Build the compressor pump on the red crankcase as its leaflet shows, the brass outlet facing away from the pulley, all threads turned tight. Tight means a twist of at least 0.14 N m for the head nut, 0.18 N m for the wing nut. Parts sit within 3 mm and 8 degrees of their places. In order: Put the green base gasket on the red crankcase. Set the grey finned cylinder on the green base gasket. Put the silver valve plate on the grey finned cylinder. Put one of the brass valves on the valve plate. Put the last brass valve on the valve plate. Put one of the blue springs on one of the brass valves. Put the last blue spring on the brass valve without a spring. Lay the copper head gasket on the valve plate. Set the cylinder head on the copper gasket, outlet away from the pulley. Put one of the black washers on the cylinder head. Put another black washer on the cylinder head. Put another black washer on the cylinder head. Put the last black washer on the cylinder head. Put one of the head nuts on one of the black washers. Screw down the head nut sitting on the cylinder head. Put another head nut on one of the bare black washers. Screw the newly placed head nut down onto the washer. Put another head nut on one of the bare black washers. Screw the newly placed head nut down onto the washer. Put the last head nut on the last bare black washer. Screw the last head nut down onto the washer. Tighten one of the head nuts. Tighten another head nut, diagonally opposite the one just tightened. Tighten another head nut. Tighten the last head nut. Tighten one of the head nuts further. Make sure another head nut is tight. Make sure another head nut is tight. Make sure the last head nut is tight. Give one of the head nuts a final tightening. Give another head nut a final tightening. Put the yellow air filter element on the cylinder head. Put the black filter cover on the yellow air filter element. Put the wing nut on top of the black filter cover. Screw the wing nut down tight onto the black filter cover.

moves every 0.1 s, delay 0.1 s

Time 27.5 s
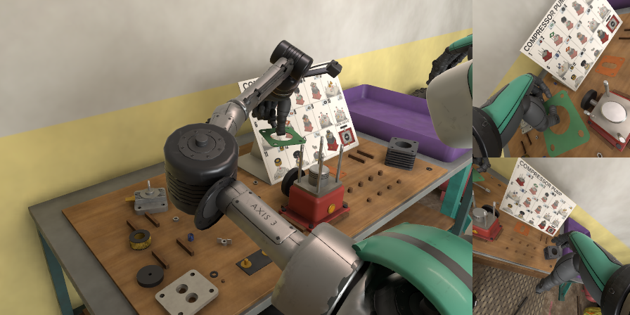C528 R623560459500600500451500587096t515488623i521606624m504606625r487607622l472604602e696567412 L526588458500600501517502401009t517471606i518439608m507456566r490459559l479460553e491559363

L515501510500521499500e497506499
L515501509500521499500m500500499
L515502509500520500500
L516502510500520500500t499497498i501505498r500500499
L516501510500521500500m500500499l500499499
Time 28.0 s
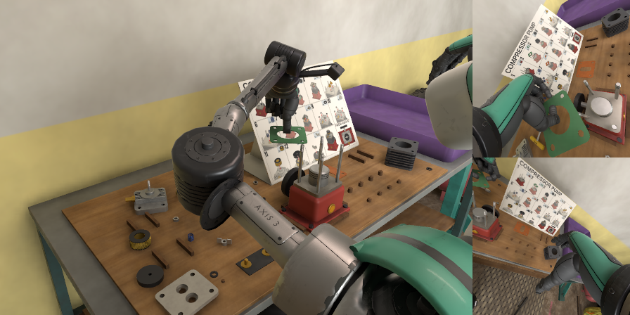C528 R623560459500600500451500587096t515488623i521606624m504606625r487607622l472604602e696567412 L534588462501600502481502402009t517471606i518439608m507456566r490458558l479460553e495562367

L515502509499521500500m500499498r500499498
L515501509500520500500t499497498i501506497l500499498
L515502509500520499500t499496498i501507497
L515501509500521499500m500500499
L515501510500521500500i501506497
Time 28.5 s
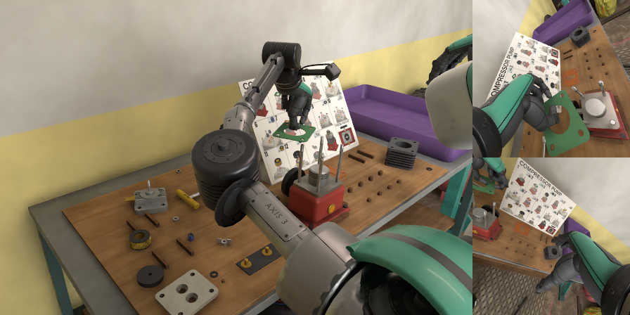C528 R623560459500600500451500587096t515488623i521606624m504606625r487607622l472604602e696567412 L541588466502600501447502415009t517470607i518438608m507455564r490457556l478458551e502565373

L515501510500520500500
L514501510500519500500
L513501509500517500500
L510501508500513500500
L506501506500508500500
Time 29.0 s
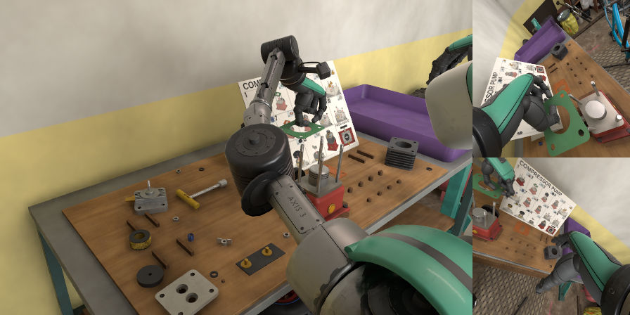C528 R623560459500600500451500587096t515488623i521606624m504606625r487607622l472604602e696567412 L548588469502600501423502437009t517470607i518438608m507455563r490457556l478458551e515565380

L503501505
hold
hold
hold
hold
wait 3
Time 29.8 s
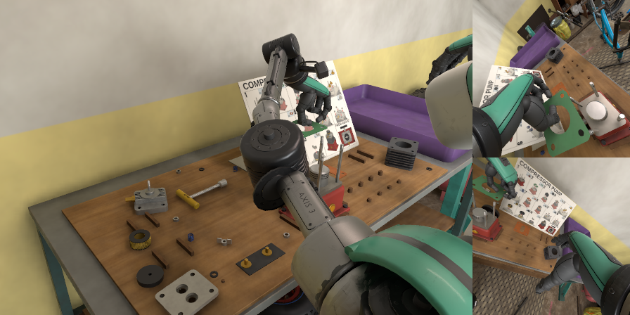C528 R623560459500600500451500587096t515488623i521606624m504606625r487607622l472604602e696567412 L549588470502600501420502440009t517470607i518438608m507455563r490457556l478458551e517565381

hold
L500500505
hold
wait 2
L503502500499501501500
L506503495
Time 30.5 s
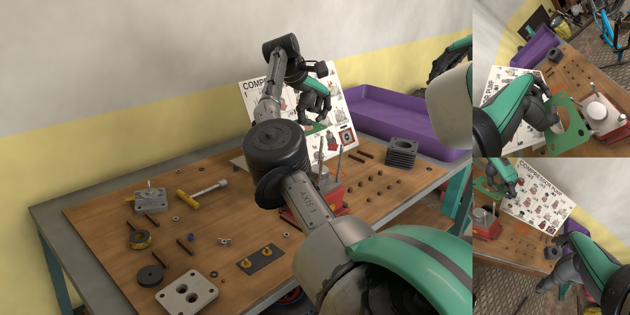C528 R623560459500600500451500587096t515488623i521606624m504606625r487607622l472604602e696567412 L550588469502600500420502441009t517470607i518438608m507455563r490457556l478458551e518564381

L512504487499500501500e468505486
L517505480e463505484
L519505477
L518506479498500500500
L512507487
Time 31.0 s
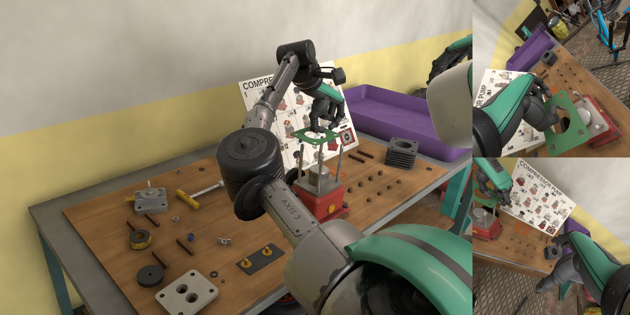C528 R623560459500600500451500587096t515488623i521606624m504606625r487607622l472604602e696567411 L557590459501600499420500440009t517470607i518438608m507455563r490457556l478458551e507567376

L507508495
L502506500
hold
hold
hold
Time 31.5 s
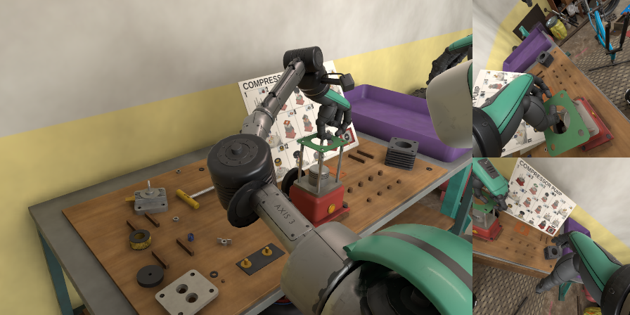C528 R623560459500600500451500587096t515488623i521606624m504606625r487607622l472604602e696567411 L559592457501600498420500441009t517470607i518438608m507455563r490457556l478458551e505568375

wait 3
L500503503500499501500
L500503503501498501500
L500504503
hold
L500504503
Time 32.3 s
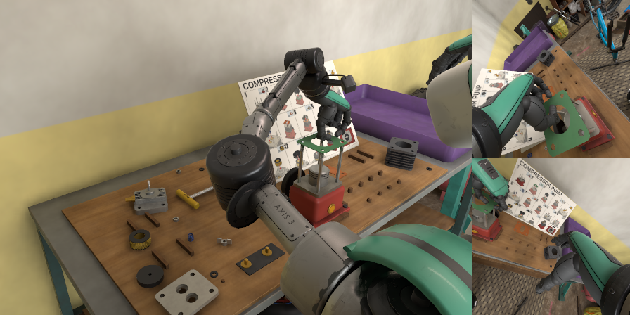C528 R623560459500600500451500587096t515488623i521606624m504606625r487607622l472604602e696567411 L559593457500600499421500439009t517470607i518438608m507455563r490457556l478458551e505569375

hold
L500503502
L501502501500501500500
L501503502500500500500
hold
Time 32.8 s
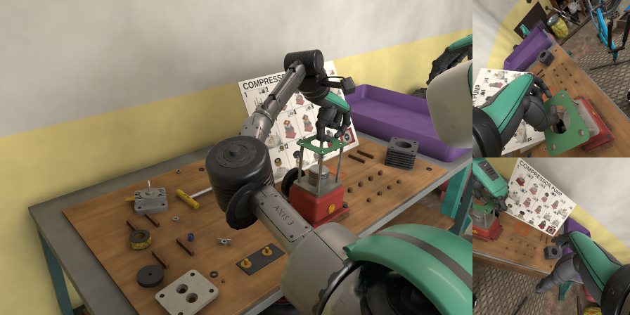C528 R623560459500600500451500587096t515488623i521606624m504606625r487607622l472604602e696567411 L559593457500600500420500440009t517470607i518438608m507455563r490457556l478458551e504569375

hold
L501504503500501500500
hold
L500505503
hold
L500505503499499500500
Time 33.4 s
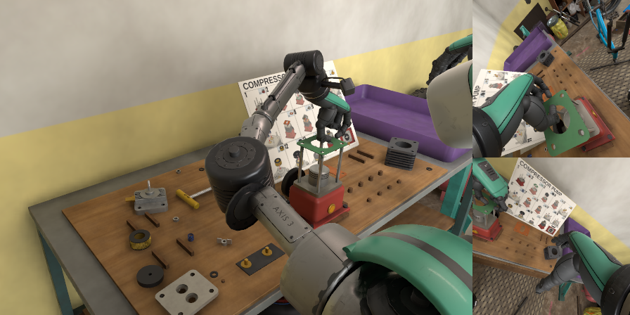C528 R623560459500600500451500587096t515488623i521606624m504606625r487607622l472604602e696567411 L559593457501600500420500440009t517470607i518438608m507455563r490457556l478458551e504569375

hold
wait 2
L501501503
L501499503499501501500
L501498503
hold
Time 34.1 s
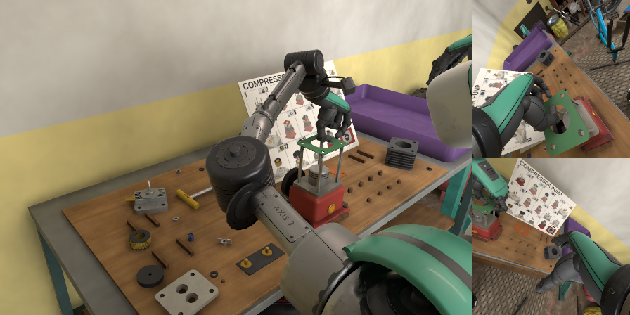C528 R623560459500600500451500587096t515488623i521606624m504606625r487607622l472604602e696567411 L559593457500600499420499440009t517470607i518438608m507455563r490457556l478458551e505569375

hold
hold
hold
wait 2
L501501502501500500500
hold
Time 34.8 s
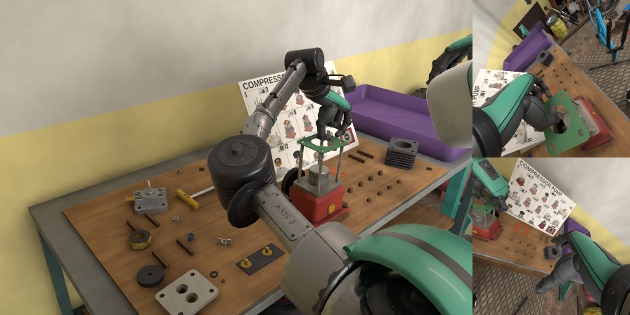C528 R623560459500600500451500587096t515488623i521606624m504606625r487607622l472604602e696567411 L559593457500600499420499440009t517470607i518438608m507455563r490457556l478458551e505568375

L500502502
L500503502
L500504503500499500500
hold
L500503503500500500500
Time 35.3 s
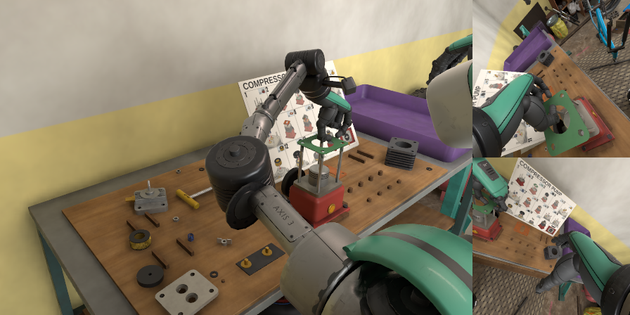C528 R623560459500600500451500587096t515488623i521606624m504606625r487607622l472604602e696567411 L559593457500600500420500439009t517470607i518438608m507455563r490457556l478458551e504569375

L500502501500502500500
L500503502500501500500
L500503502500499500500
L501503503500499500500
L501504503500501500500
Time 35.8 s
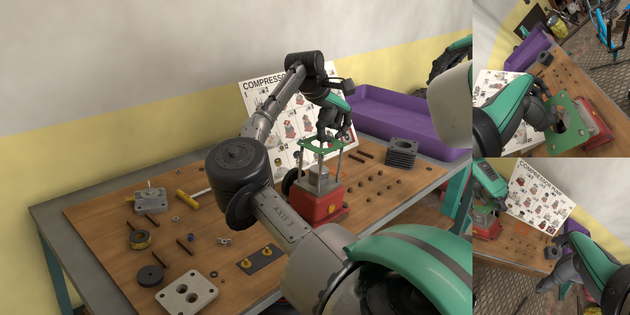C528 R623560459500600500451500587096t515488623i521606624m504606625r487607622l472604602e696567411 L559593457500600500420500440009t517470607i518438608m507455563r490457556l478458551e504569375

hold
L500504504499500500500
hold
hold
hold
